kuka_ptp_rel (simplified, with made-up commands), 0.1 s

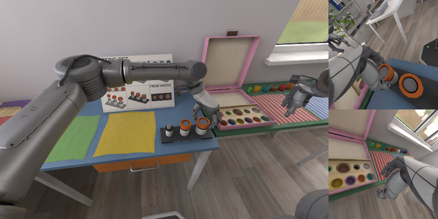R joints 115 122 -112 114 -110 72 -118, 442 -581 907, 0 0 -100, 71 -71 0, 50, tips 13 17 134, 25 84 135, 7 84 135, -11 44 71. L joints 97 14 -75 85 122 -60 -48, 478 -240 841, 0 0 -100, 64 77 0, 57, tips 13 -14 134, 26 -87 136, 6 -87 136, -11 -47 60. Torso joints 544. Base. Head -8 42. Camera 137 -15 1249, 74 -10 -67, -14 -99 0

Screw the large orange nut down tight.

R: PTP_REL {A1 0.00, A2 0.05, A3 0.00, A4 0.01, A5 0.00, A6 -0.02, A7 -0.04}
R: GRIP(50.7)
L: GRIP(60.9)
L: SET_thumb({thumb_x 0.6, thumb_y -2.2, thumb_z 0.1})
L: SET_ring({ring_x 0.0, ring_y -0.1, ring_z 1.5})
